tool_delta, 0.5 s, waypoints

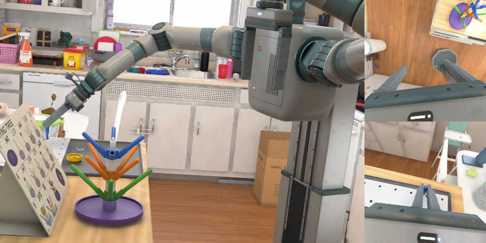R -486 532 2131, -69 71 -13, -18 0 98, 12. L 203 176 1315, 0 100 0, -42 0 91, 128. Camera 1519, 2 22 98, 100 -9 0

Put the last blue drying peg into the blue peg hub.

R525305415522480457488 L501500500500500500500
